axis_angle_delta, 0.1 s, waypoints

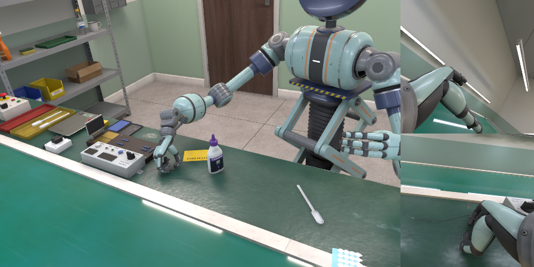R 722 -179 751, -6 45 -89, 99 13 -1, 9, tips 18 30 106, 18 64 108, 6 43 74, -10 40 67. L 517 378 1043, 42 -91 -2, -82 -37 -43, 96, tips 15 12 123, 21 -106 124, 4 -106 125, -13 -107 122. Camera 1205 736 1488, -49 -72 -50, -79 61 -10

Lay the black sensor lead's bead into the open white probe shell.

right position: 0.1 0.1 -0.4; rotation: -0.55 -0.77 -0.33 0.1; gripper: 0.9; thumb: 0.0 0.0 0.0; index: 0.0 0.1 0.0; middle: 0.0 0.0 0.0; ring: 0.0 0.1 0.0
left position: 0.0 0.0 0.0; rotation: -0.48 -0.87 0.01 0.1
